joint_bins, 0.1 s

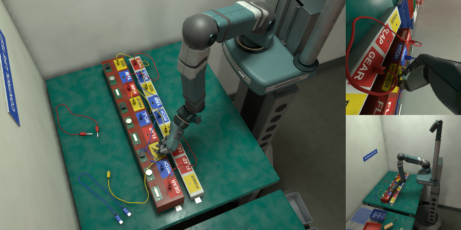R joints -21 60 127 -63 -57, 511 155 84, 62 -30 -73, 45 89 1, 1, tips 14 35 125, 16 59 126, 7 44 66. Torso joints 783. Base. Camera 689 729 1226, -21 -51 -83, -92 38 0

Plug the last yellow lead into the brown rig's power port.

127 134 128 113 118 0 128 128 128 128 128 128 128 128 128 128 128 128 128
